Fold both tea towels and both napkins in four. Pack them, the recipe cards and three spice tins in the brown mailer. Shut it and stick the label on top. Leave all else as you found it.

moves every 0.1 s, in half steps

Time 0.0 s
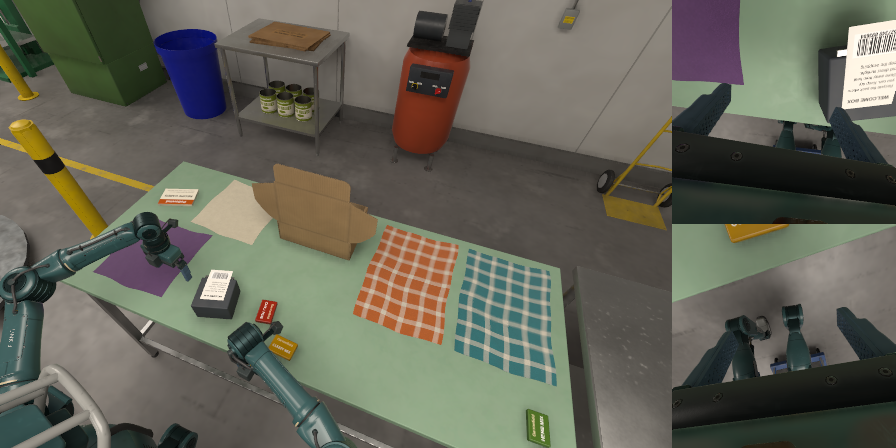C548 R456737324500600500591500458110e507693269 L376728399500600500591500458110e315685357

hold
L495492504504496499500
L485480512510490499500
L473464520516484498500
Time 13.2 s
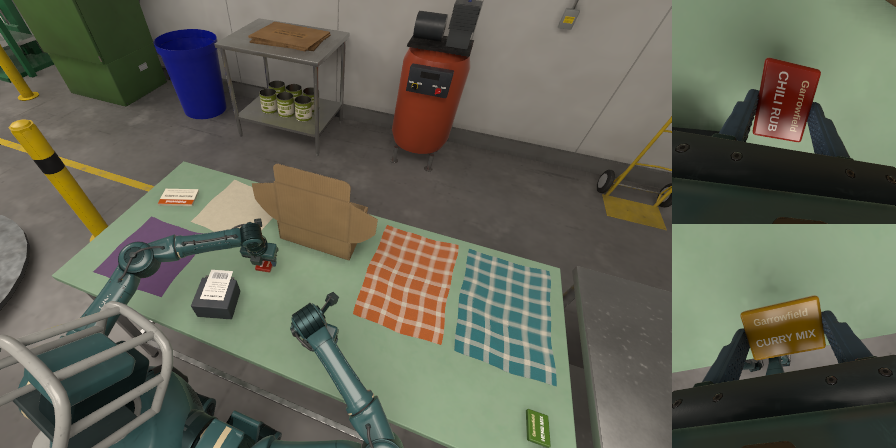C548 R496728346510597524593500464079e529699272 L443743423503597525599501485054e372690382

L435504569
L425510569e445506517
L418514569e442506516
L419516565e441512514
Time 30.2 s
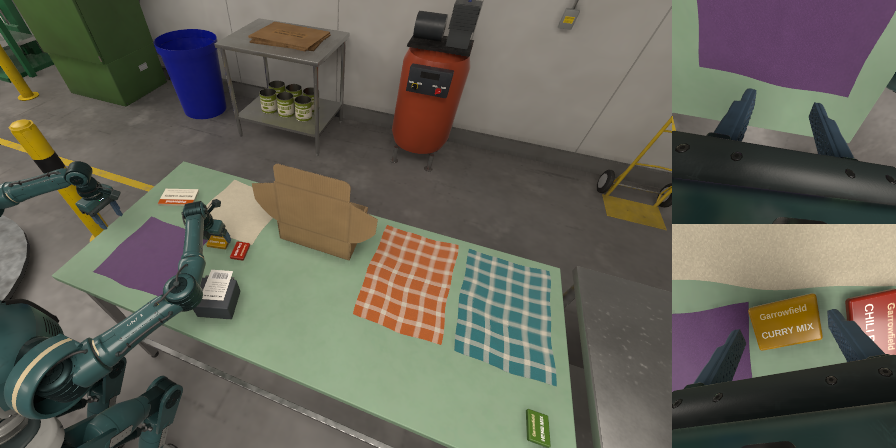C548 R391755456504597526599501484087e401706367 L304728452500600500464500407060e235687427

R496442489498512501500 L499522503
R493454487496522501500 L499522503
R489466487497530503500 L499518503
R485476488495534504500 L498514501
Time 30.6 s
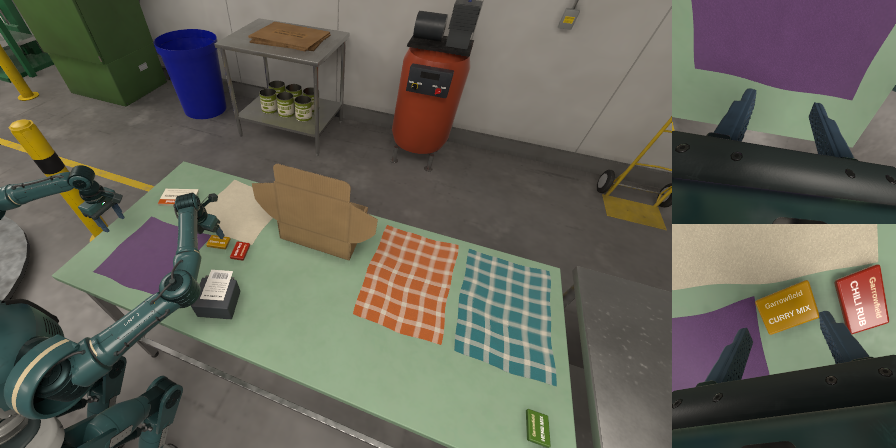C548 R389746453507597523594501467075e400701367 L304732453500600500464500407060e234689427

R483478489495536504500 L498514501
R481480488495536504500 L499512503
R480484486494536502500 L499512503
R478486486494536502500 L501510502
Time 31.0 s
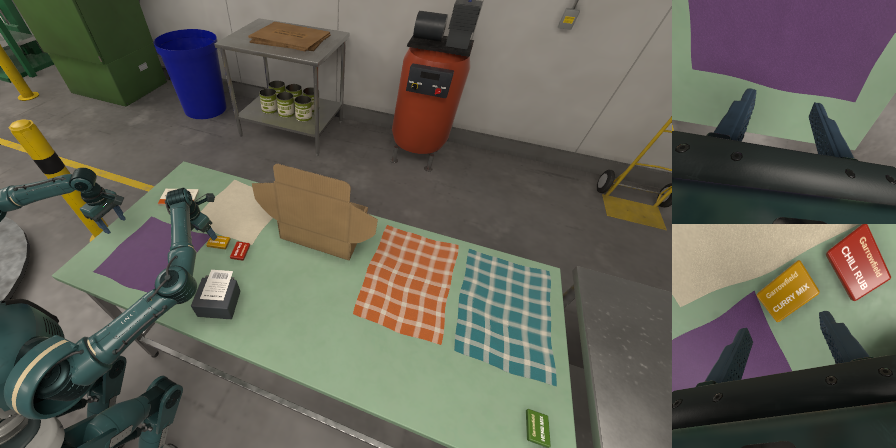C548 R386742451510598517583502444075e398698368 L303734453500600500464500407060e234690428

R474488488495536504500 L498510501
R474490488497536503500 L499510503
R476492487497536503500 L501510502
R476494485495536504500 L500510500
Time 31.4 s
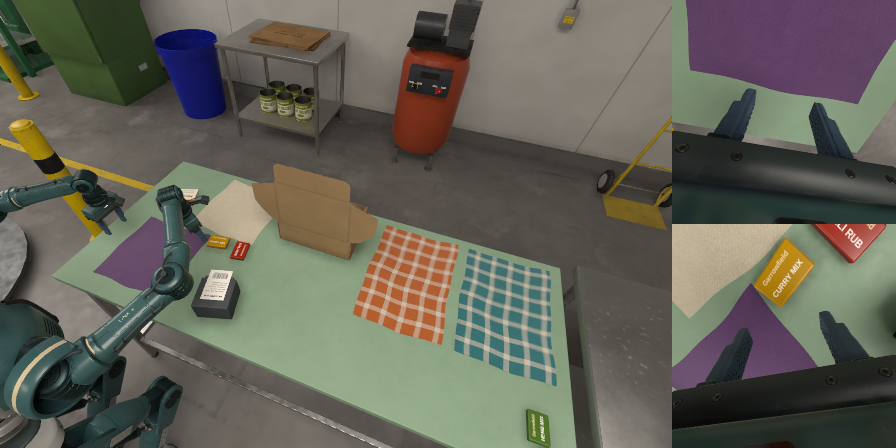C548 R380740448512599512565502424075e396696370 L303736454500600500464500407060e233691428

R478496485495536504485 L500512500
R478498485495536504500 L498512501
R479500484498536505500 L499512503
R479502484498536507500 L498512501
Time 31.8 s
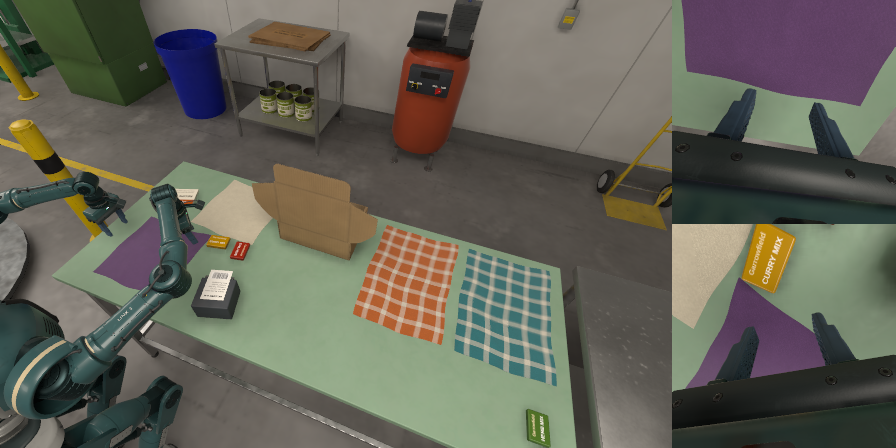C548 R376739445511599507543501410060e395696371 L303739454500600500464500407060e233692428

R479504482498536507500 L500512500
R479506482498536507500 L500512500
R479506482500536506500 L501512502
R479506482500536506500 L498512501
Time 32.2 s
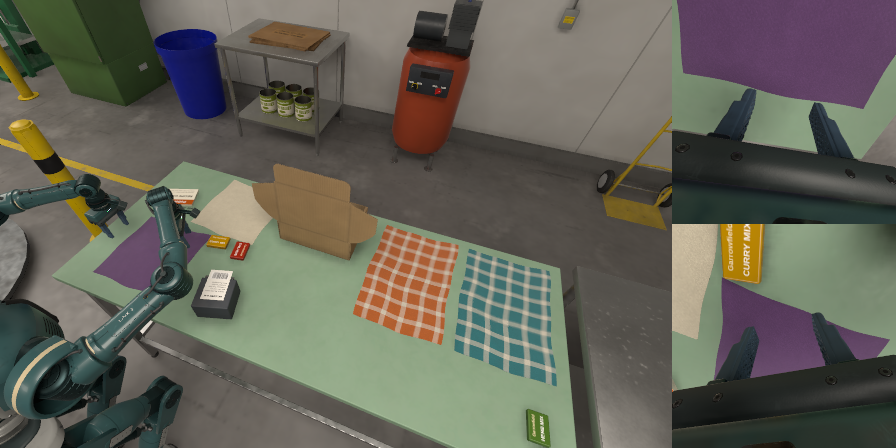C548 R371741441508600504518502402060e396696370 L303741454500600500464500407060e233694429

R477508483498536507500 L498512501
R476510481498536507500 L498514501
R478512480498536507500 L498514501e500498500
R478514480498536507500 L500512500
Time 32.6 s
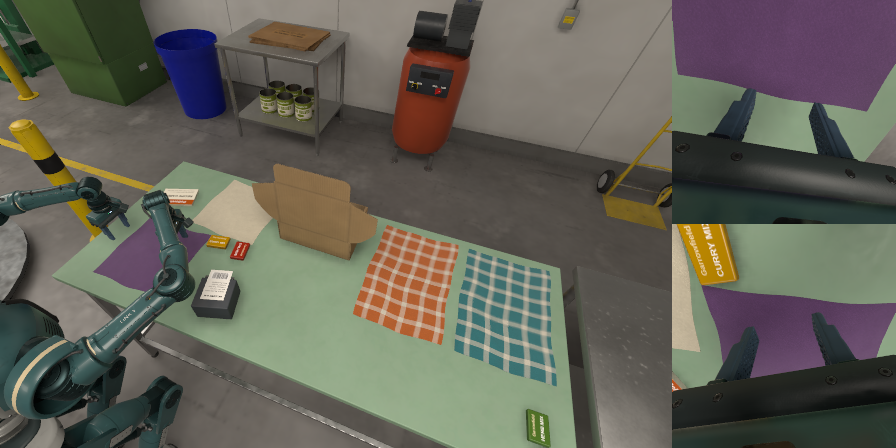C548 R367743437504600501492502400060e397697369 L303744454500600500464500407060e232695429

R478516480498536507500 L501510502
R481518481499532504500 L498512501
R483516483499528504500 L498510501
R486514486499522504500 L500508500
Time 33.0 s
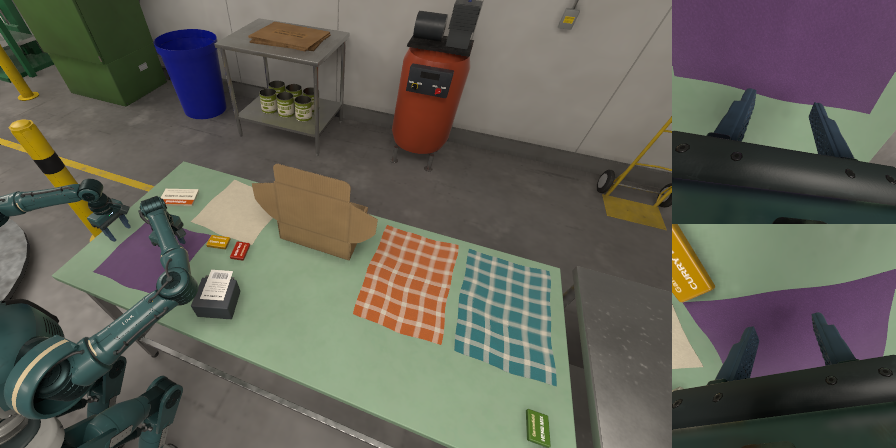C548 R363746433501600501470501405060e399699368 L302746454500600500464500407060e232695429

R490510489499518503500
R494506494 L500502500
hold
hold
hold
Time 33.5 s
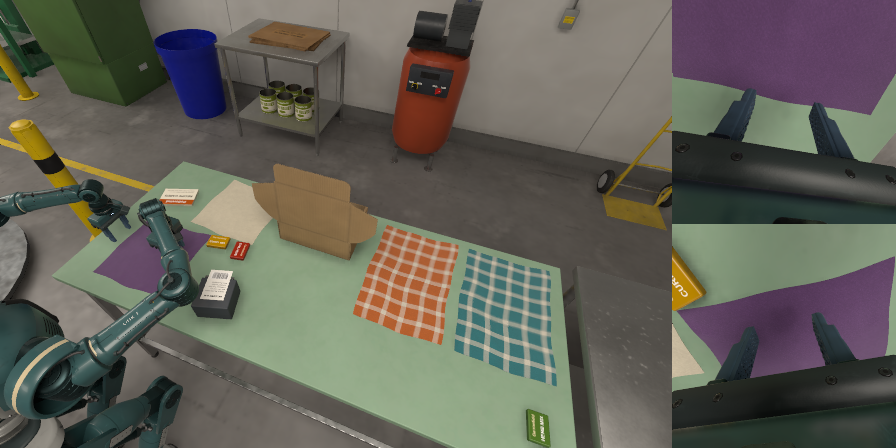C548 R362747432500600500464500407060e400700367 L302747454500600500464500407060e232696429

R501510502501500502500 L500510500
R501520502 L498522501
R503534501 L497534503
R501540502 L496540501
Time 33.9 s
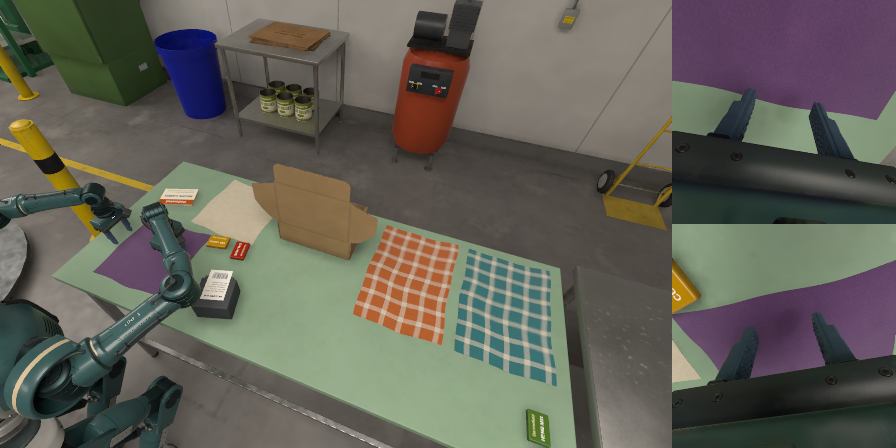C548 R362752432499600500464500407060e400702367 L302752454500600500464500407060e231697429

R501544504 L496544501
R501542504 L496542501
R501532504 L498532501
R503522501 L498522501
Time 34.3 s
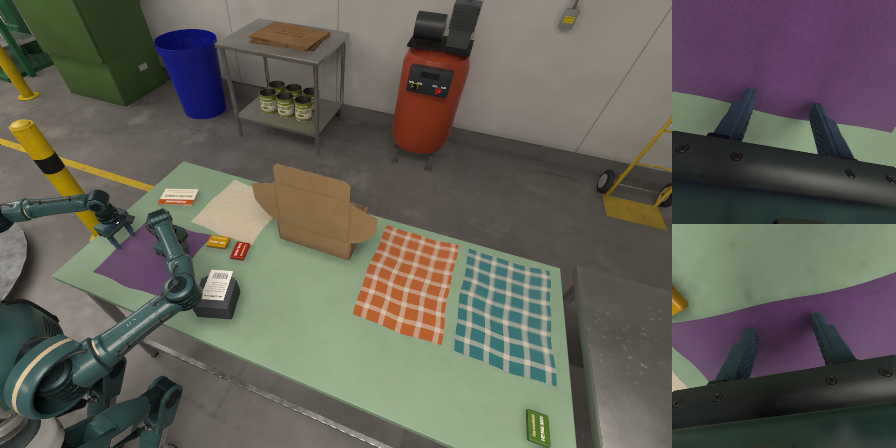C548 R362760433499600500465500407060e400706367 L301760455500600500464500407060e231702430

hold
R500504500 L500504500
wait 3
R500502500 L500502500
R500504500 L500504500
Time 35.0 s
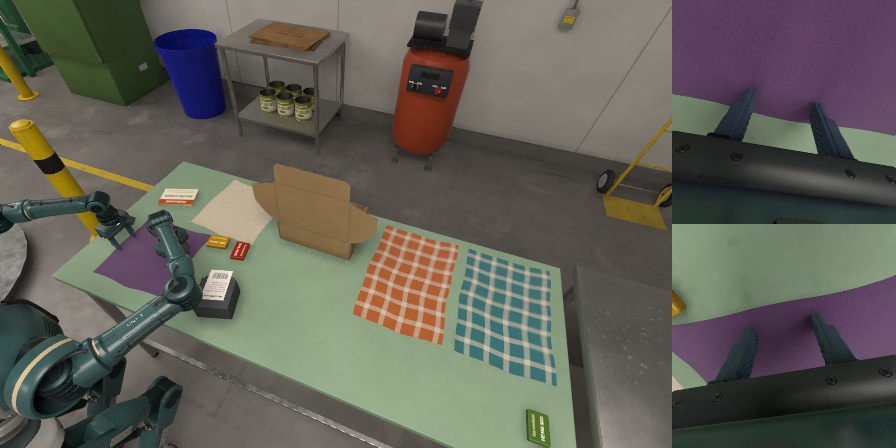C548 R362761433499600501465500407060e401707367 L301761455500600500464500407060e231702430

R500508500 L500508500
R500508500 L500508500
R500508500 L500508500
R500506500 L500506500
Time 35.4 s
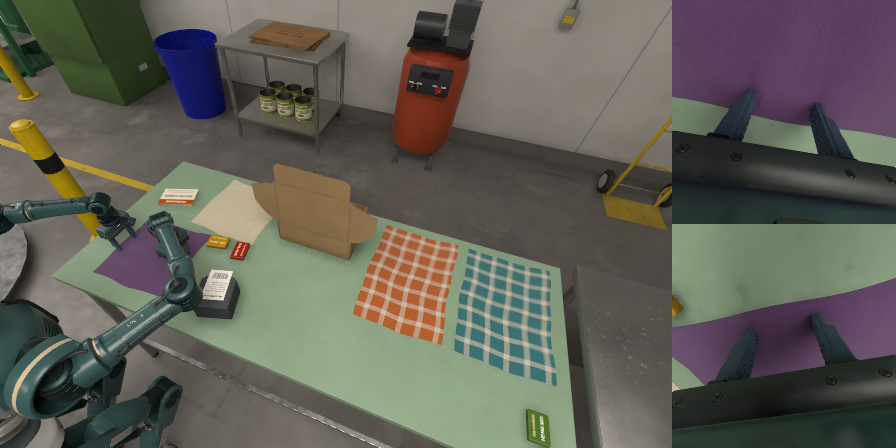C548 R362762433499600501465500406060e401707367 L301762455500600500464500407060e231703430

R500506500 L500508500
R500508500
R500508500
R500510500500500500492 L500508500500500500492
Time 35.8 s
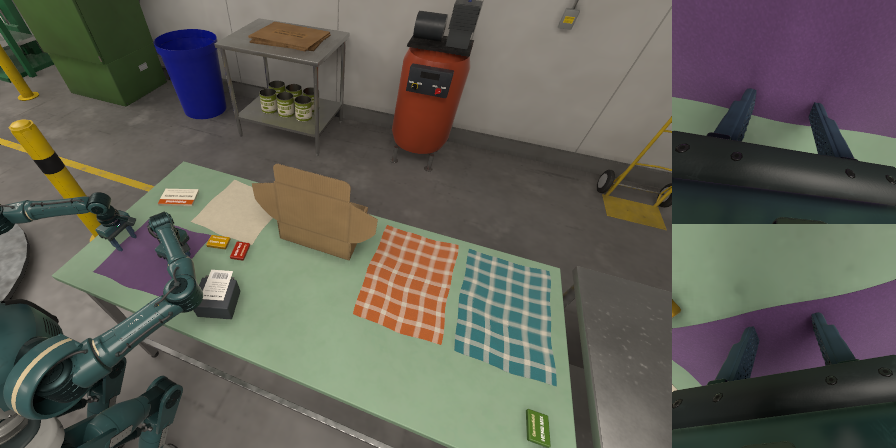C548 R362763433499600501465500407060e401708367 L301762455500600500464500407060e231703430

R500508500
hold
hold
R501508502500500500495 L501508502500500500494
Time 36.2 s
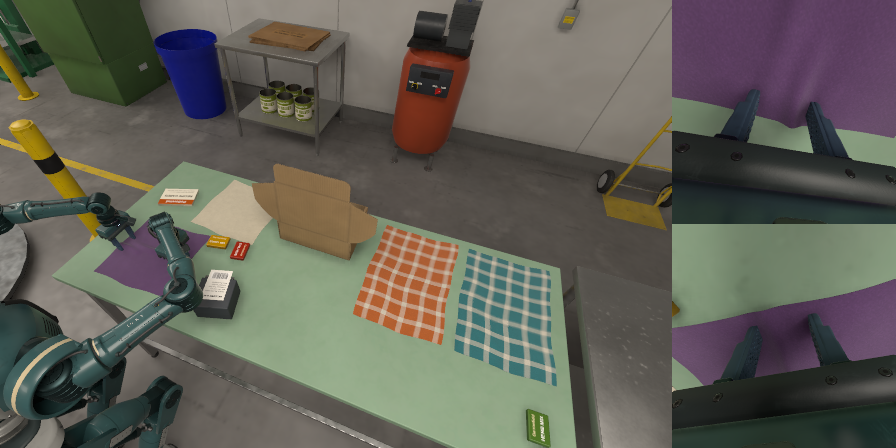C548 R362763433499600500465500407049e401708368 L301762454500600500464500407049e231703430

R501506502
hold
hold
R503506501500500500493 L501508502500500500494
hold
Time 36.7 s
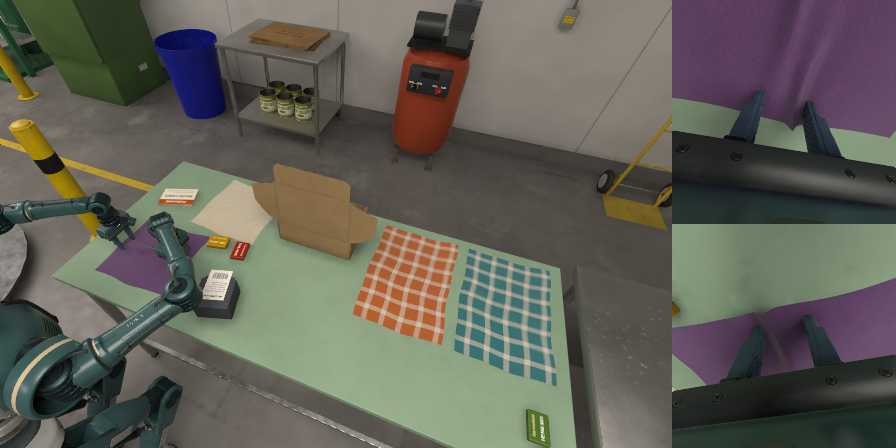C548 R362763433499600500465500406041e400708368 L301762455500600500464500407041e231703430

L498506501
R501508502 L498508501
R501508502500500500494 L500508500500500500494
hold
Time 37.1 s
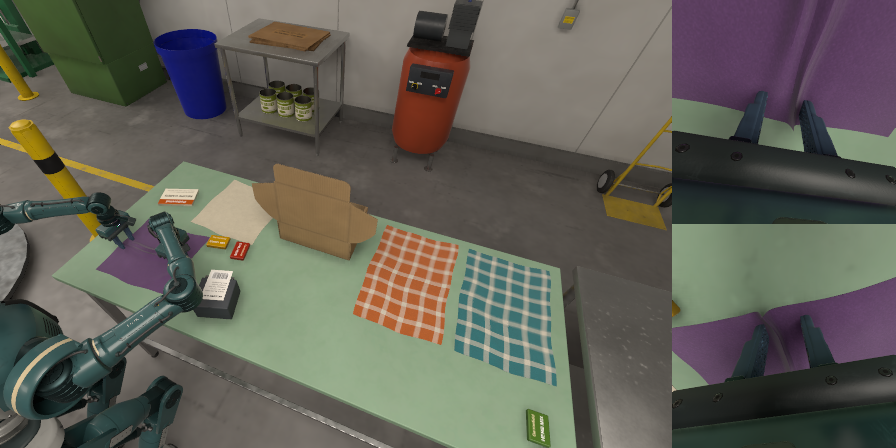C548 R362763433499600500464500407035e400708368 L301762455500600500464500407035e231703430

R502506499
hold
R500508500500500500494 L501508502500500500494
hold
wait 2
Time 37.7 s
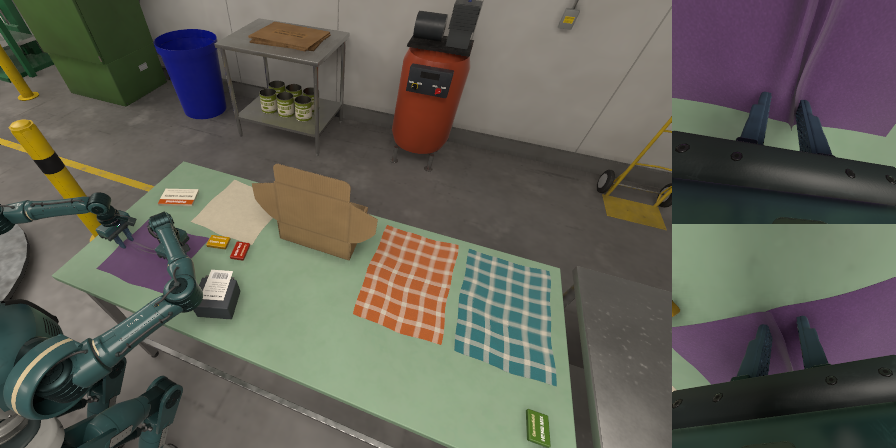C548 R362763433499600500464500407029e401708368 L301762455500600500464500407029e231703430

R501506502500500500494 L498508501500500500493
hold
hold
R502508499
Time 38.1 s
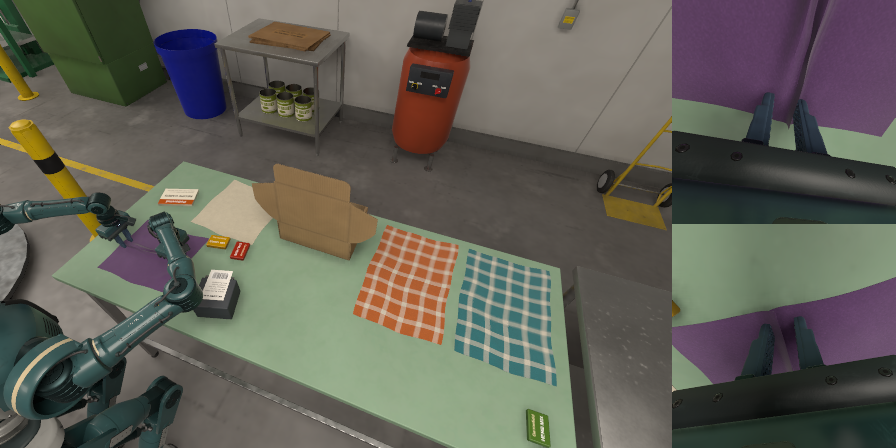C548 R362763433499600500464500407024e400708368 L301762455500600500464500407023e231703430

R502508499500500500493 L501508502500500500494
hold
R501508502500500500493 L499508503500500500493
hold
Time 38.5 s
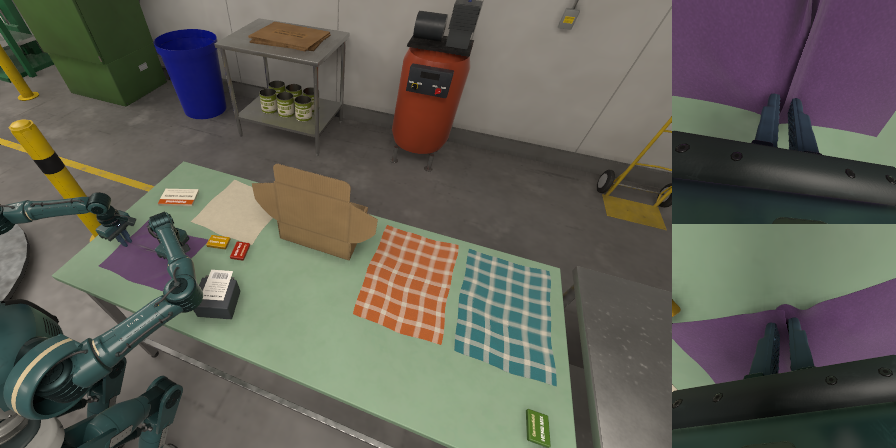C548 R362763433499600501465500406012e401708367 L302762455500600500464500407012e231703430

R502508499499500498495 L498508501500500500496
hold
L499508503498500501495
hold
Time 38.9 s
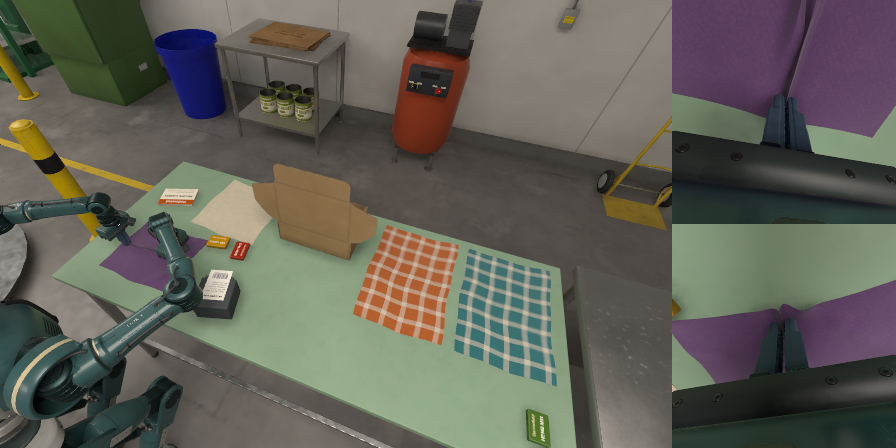C548 R362763433500600501465501406005e401708368 L302762454501600500464500407002e231703430

R502508499498500501495
hold
L499510503
hold
hold
L498508501
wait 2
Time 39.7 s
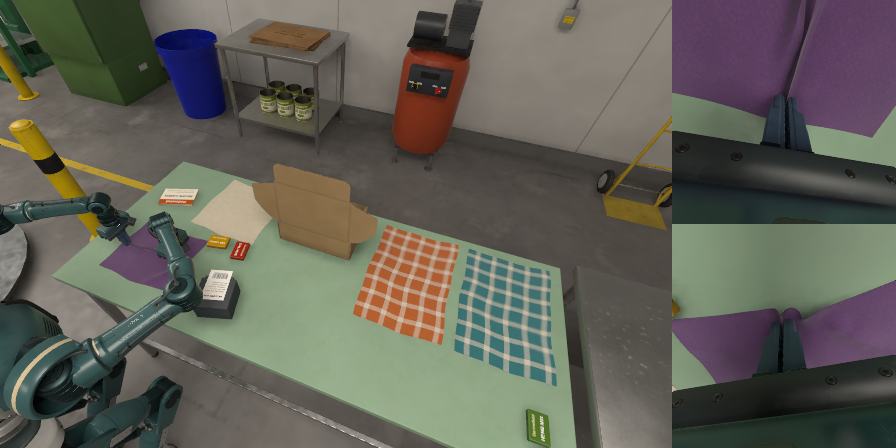C548 R362763433499600501465500406002e400708368 L302762455501600500464500407002e231703430

R502494499 L498496501501498502500
R502480499 L498480501
R499460498 L498460501
R496446495499500498500 L497446499
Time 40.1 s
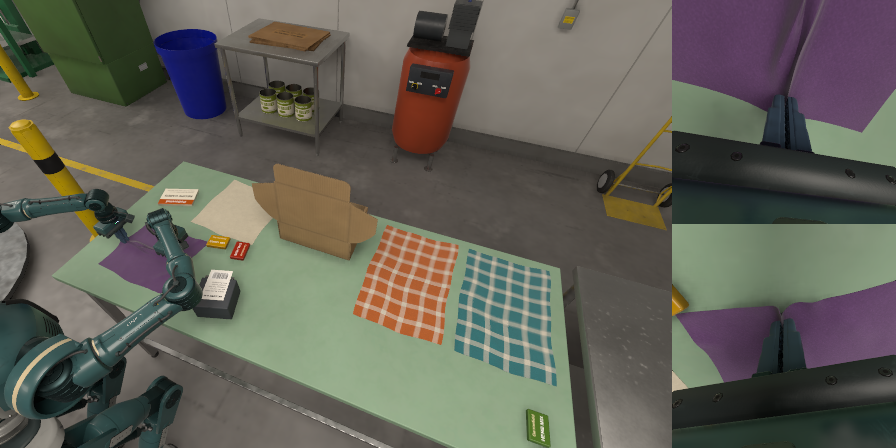C548 R362757433499600500465500407002e400706367 L301757455500600500465500406002e231702430

R495442491 L499442496
R494442489 L497442492
R495444485 L495444487
R493444481 L494444483e495468493
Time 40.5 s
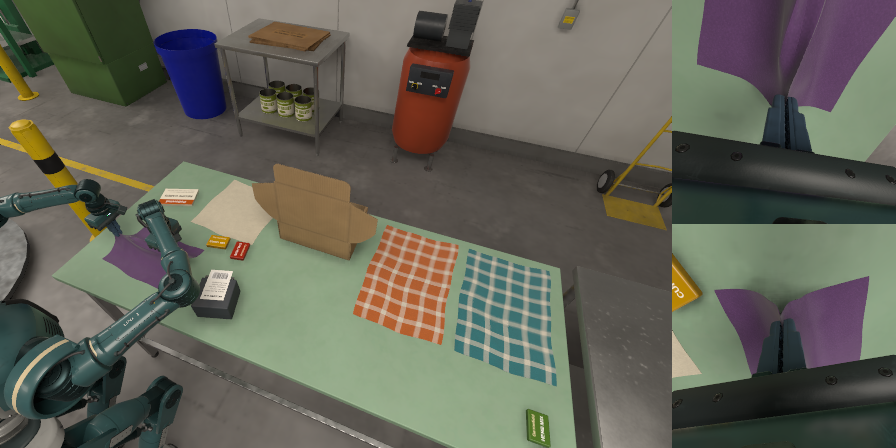C548 R361745430500600500464500407002e400700367 L301745453500600500465500406002e230697429

R493446479 L491446480501500502500
R492446477 L489446476
R491448475 L491448474
R489450474 L489450474
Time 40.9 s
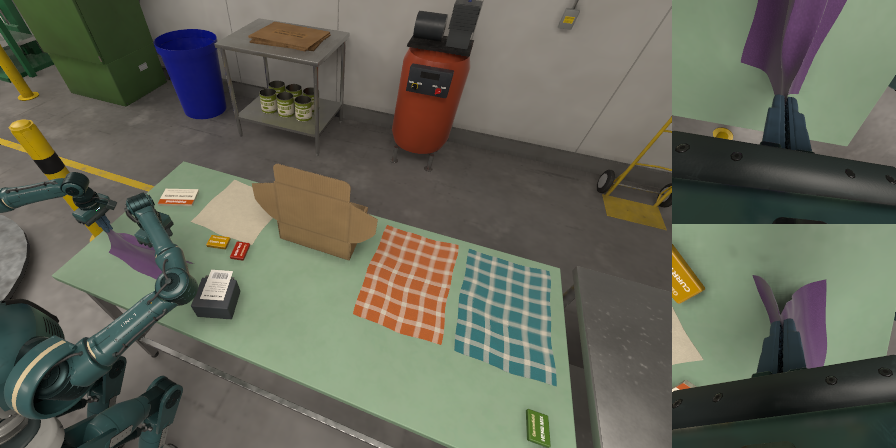C548 R359734426500600500464500407002e401695365 L299733448499600501465500406002e228691427

R487452470 L487452470
R489454468e504464482 L489454468
R489458468e503456478 L489458468
R489464470e502464480 L487464470
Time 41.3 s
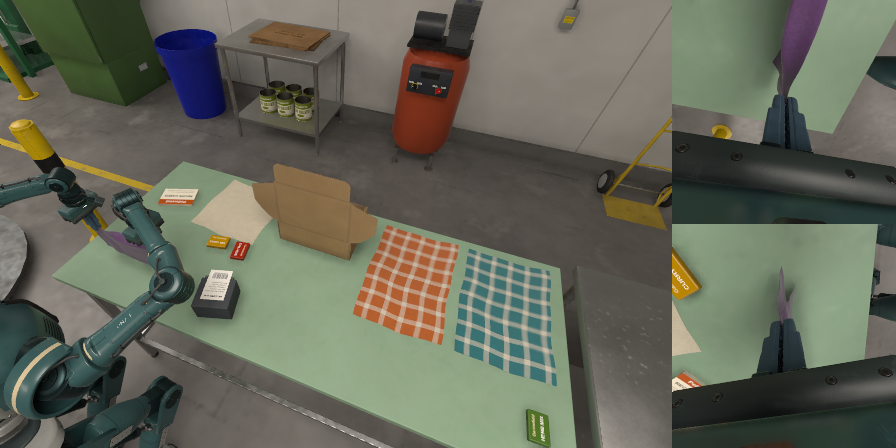C548 R357725419500600500465500406002e401688361 L296724441499600500465500406002e226687426

R489474476e500476487 L489474476
R493482481e500480489 L494480483
R497490491 L497490491
R499496496
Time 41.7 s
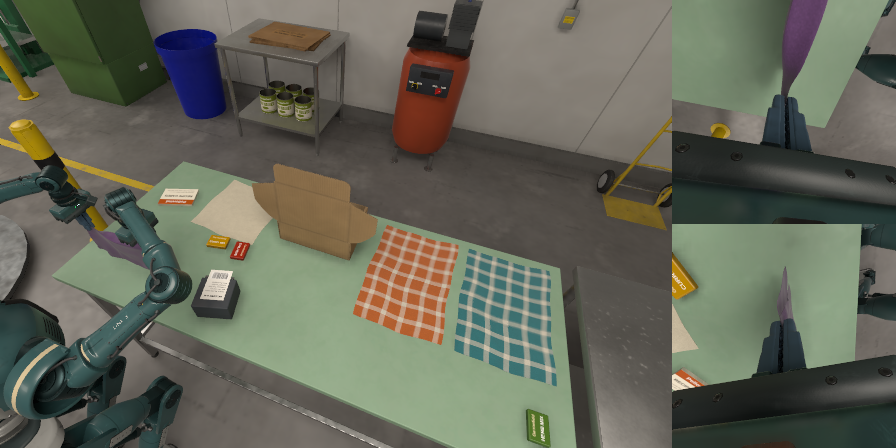C548 R356721416500600500464500407002e402684359 L295720438499600500465500406002e224684425

hold
hold
hold
hold
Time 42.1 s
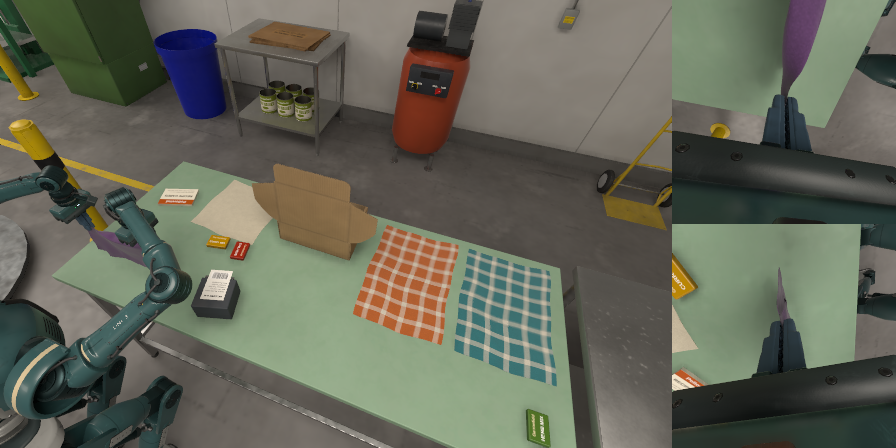C548 R356721416500600500464500407002e402684359 L295720438499600500465500406002e224685425

hold
hold
hold
hold
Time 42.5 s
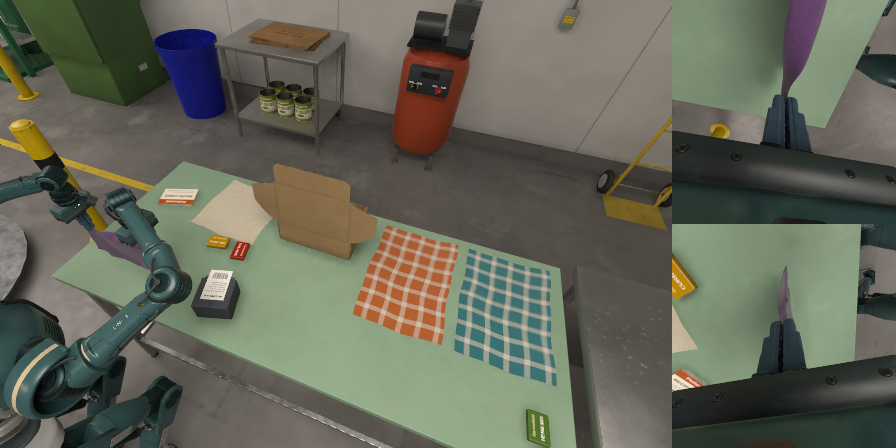C548 R356721416500600500464500407002e402684359 L295721438499600500465500406002e224685425

hold
hold
hold
hold
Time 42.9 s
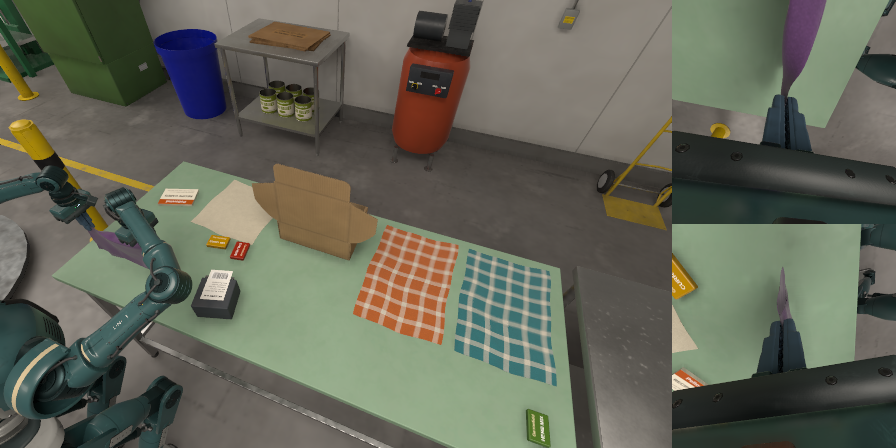C548 R356721416500600500465500407002e402684359 L295721438499600500465500406002e224685425

hold
hold
hold
hold
hold
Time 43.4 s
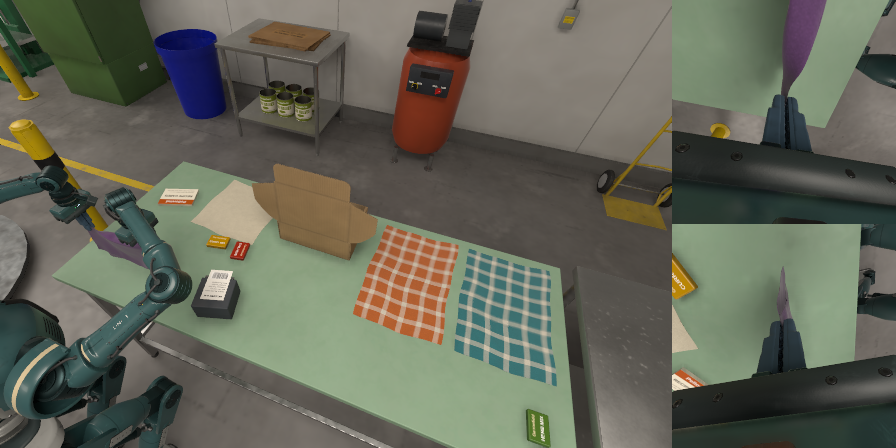C548 R356721416500600500465500407002e402684359 L295721438499600500465500406002e224685425

R501510504 L501510504
R503522508 L503522509
R505534515 L506534517
R507538521 L510538522499500498500
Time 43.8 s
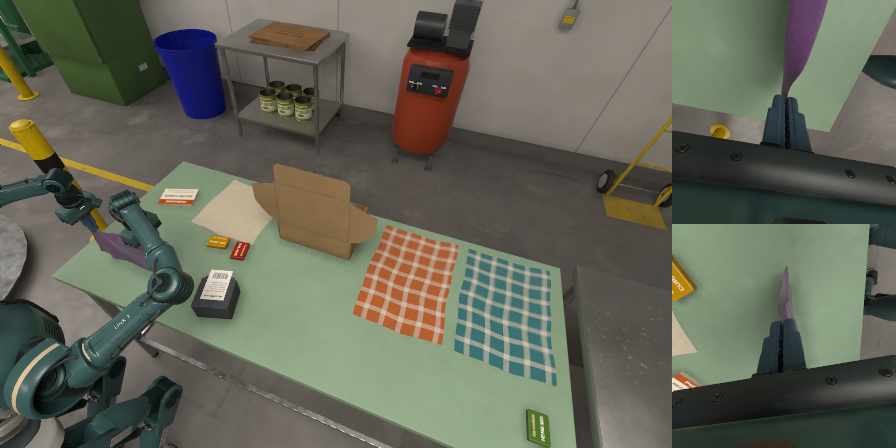C548 R356726418500600500464500407002e402686360 L296725440499600500465500406002e225687425

R510540528 L512538528e508514506
R512536534 L513534531e510510505
R513532538 L515532537
R516530539 L516532539
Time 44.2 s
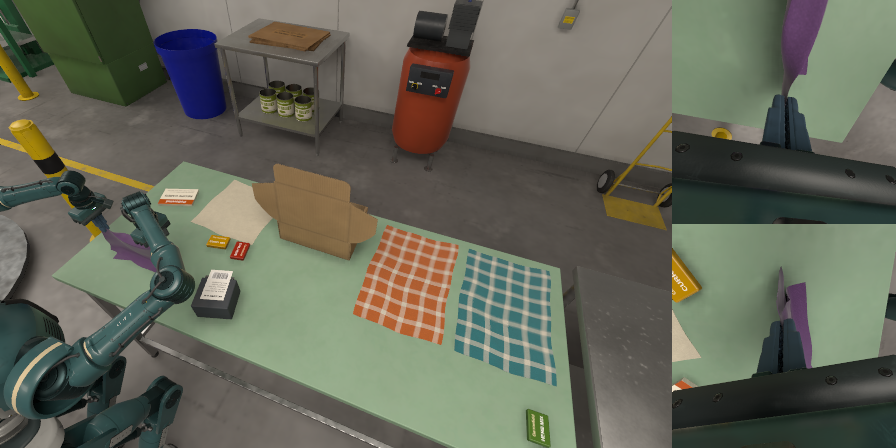C548 R359733425500600500465500406002e401690363 L299733447500600500465500406002e227689427

R516532539 L516532539
R516530539 L515532537
R513530538 L515532537
R513532538 L514532535
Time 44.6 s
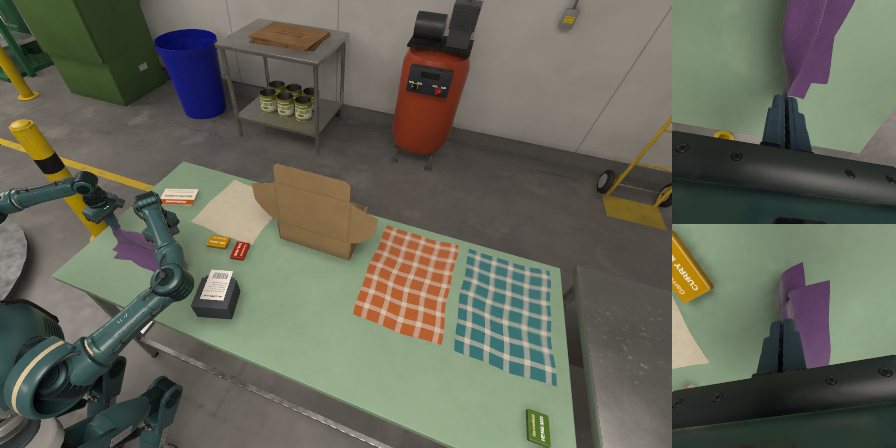C548 R362740433500600499465500406002e398693367 L302740455500600500465500406002e232693428

R515534537 L514532535
R514536535 L514534535
R514534535 L514536535
R512534534 L514536533
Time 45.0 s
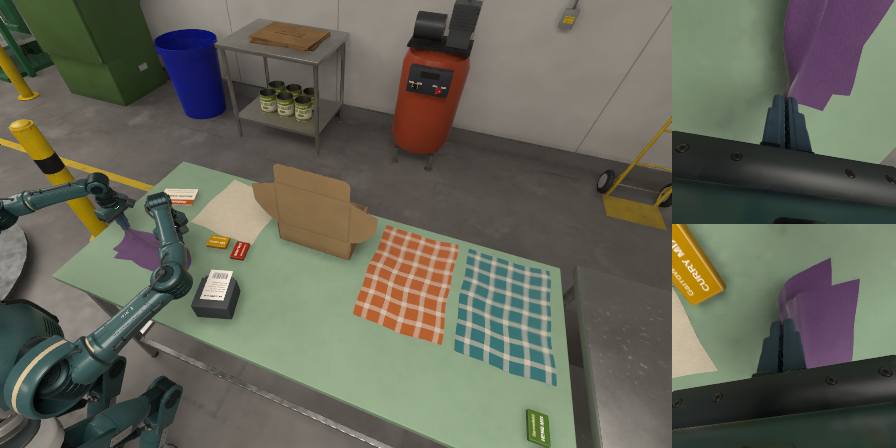C548 R365747440500600499465499406002e395697371 L305747462500600500465500406002e237697430

R513534536 L512534534
R513536536 L514534533e528510501
R514534535 L514536535
R514534533503500501500 L514534533
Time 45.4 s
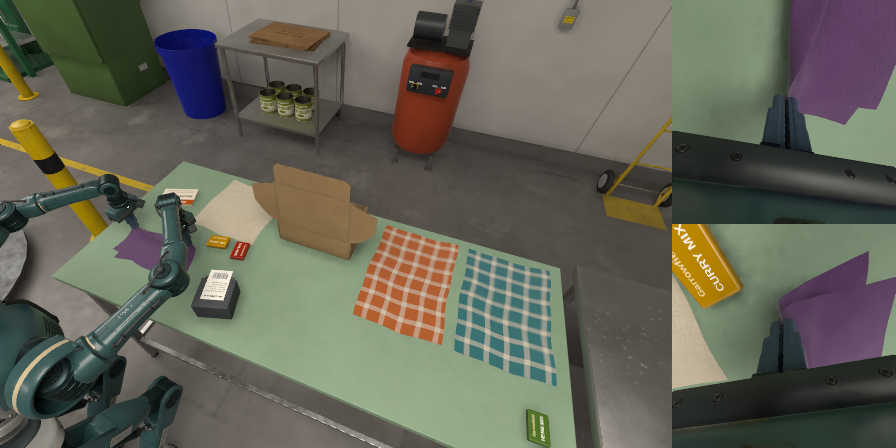C548 R367755447500600499465499406002e390701375 L307754470500600500465500406002e243700430

R511532532 L513532530
R510530528 L512530528
R508524523 L510524522
R505516515 L505518515
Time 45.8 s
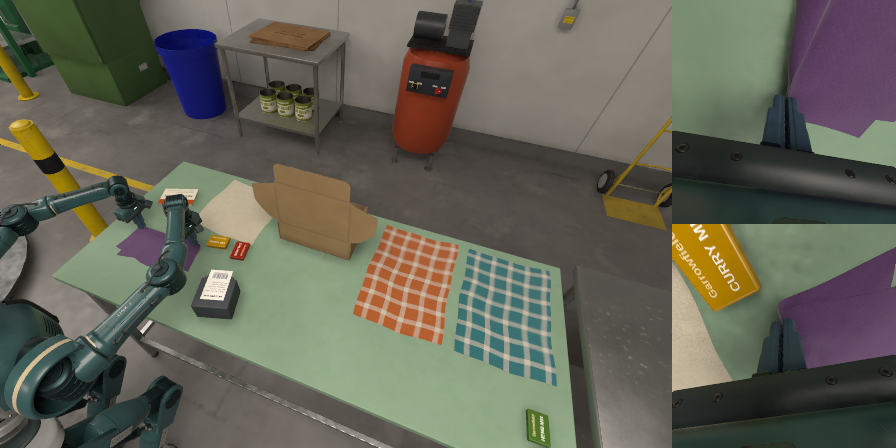C548 R369761452500600500465500406002e386705379 L309760475500600500465500406002e249704430

R503508508 L503508508
hold
hold
hold
R500498500500500500520 L500500500500500500520
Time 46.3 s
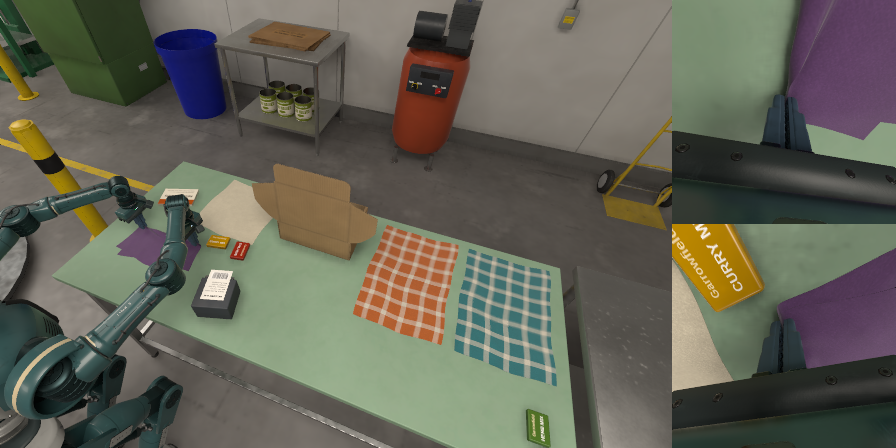C548 R369761453500600500465500406002e385706379 L309760475500600500465500406002e250705430

L500498500
hold
hold
hold
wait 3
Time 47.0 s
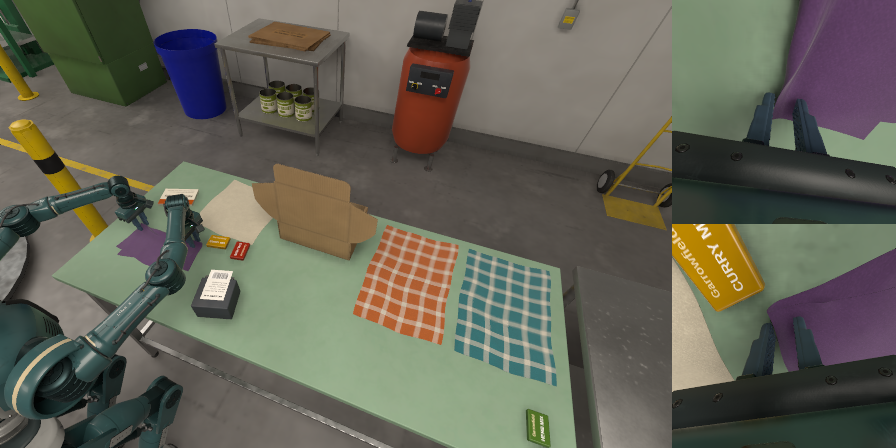C548 R369761453500600500465500406022e385705379 L309760475500600500465500406022e250705430

R499478498500500500508 L499478498500500500508
R497458497500502500514 L497460497500500500514
R495454493500514500500 L494458494
R493470487500528500500 L492472490
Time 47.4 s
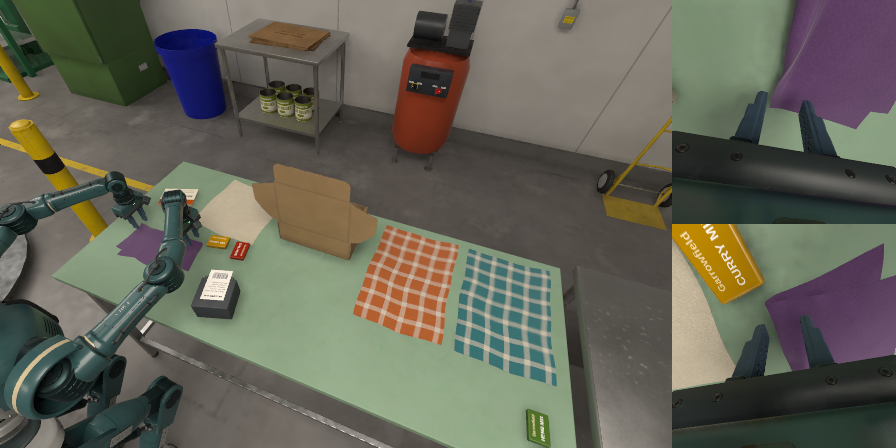C548 R369755452500600500461500408036e385702379 L309754475500600500465500406036e249702430

R492480484500534500500 L492482488
R491484482500536500500 L491484486
R491486480498536501500 L488486485
R490490478498536501500 L488488483
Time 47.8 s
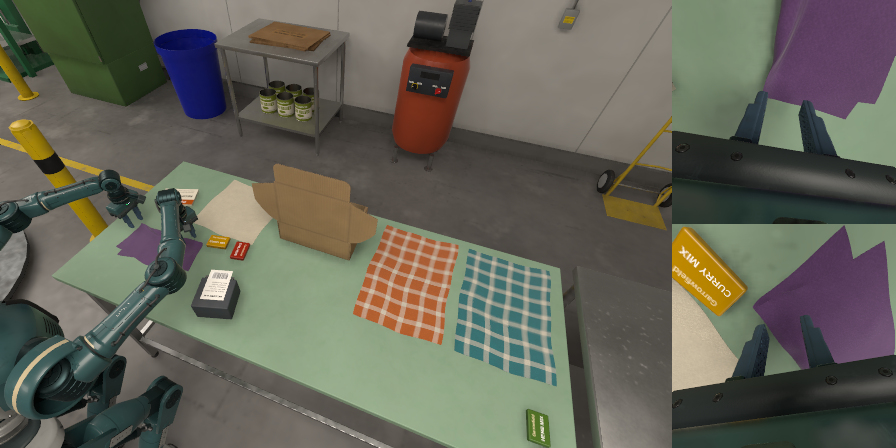C548 R367751449500600500439500421036e388700376 L307751472500600500465500406036e245700430

R489490476500536500500 L489492481
R487492475500536500500e516482486 L489494481
R489494474498536501500e514484486 L489494481
R487496475498534501500e514492486 L489494481
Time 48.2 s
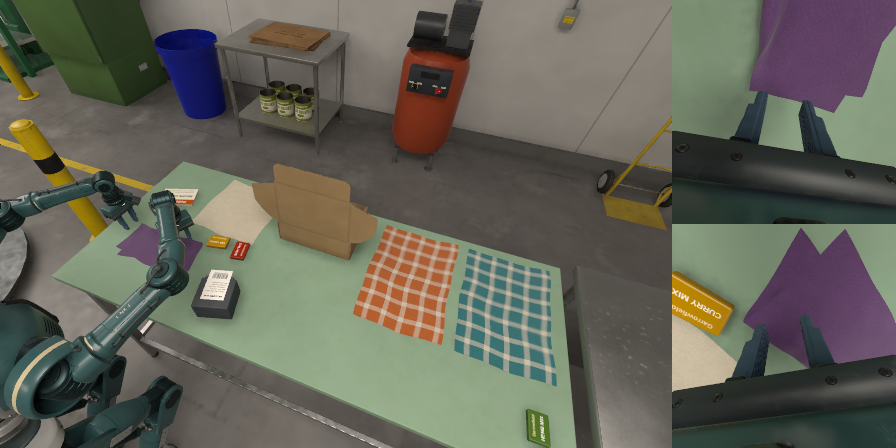C548 R365749444500600500421500439036e392697373 L305749468500600500465500406036e240699430

R489496474498534501500 L490496482
R489494474500536500500 L490496484e482490498
R489496476500536500500 L490496484
R489498476500536500500 L490496484
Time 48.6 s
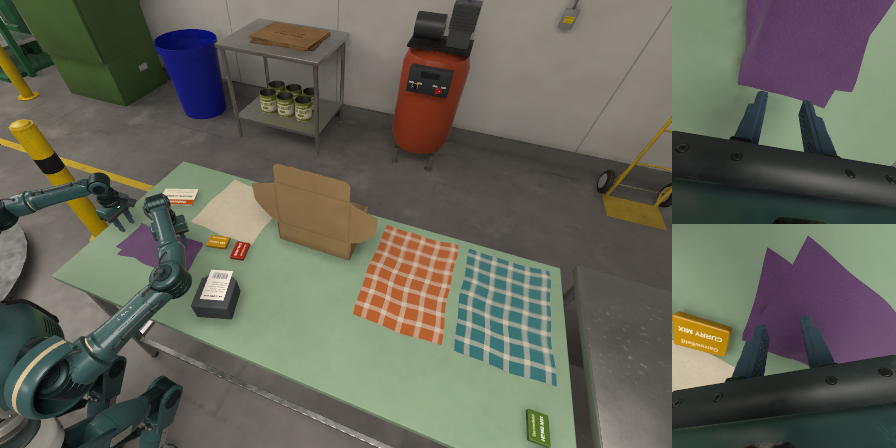C548 R362748439500600500408500461036e395696371 L303748464500600501465500406036e236698430

R490498478498536501500 L491498486
R490498478498536501500 L491498486
R489498476500536500500 L491496486
R489498476500536500500 L491496486
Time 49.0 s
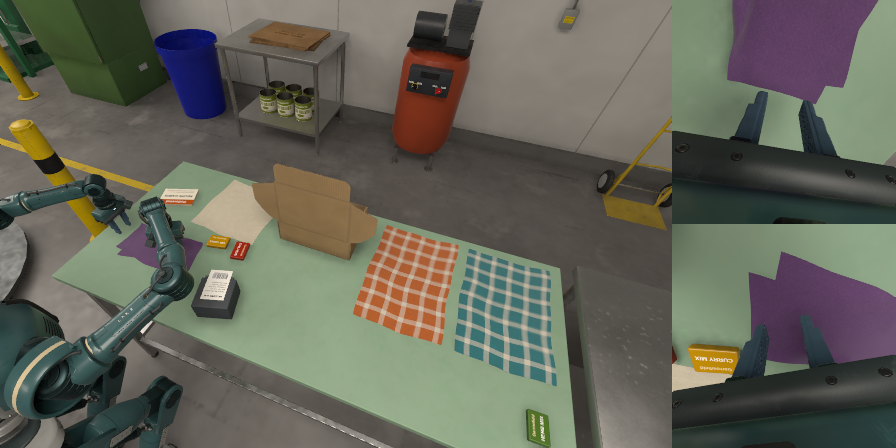C548 R360748434500600500401500486036e397695368 L301748461500600500465500406036e233697429

R489498476500536500500 L491498486
R489498476498536501500 L492498488
R489498476498536501500 L492498488
R490498478500534500500 L493498487
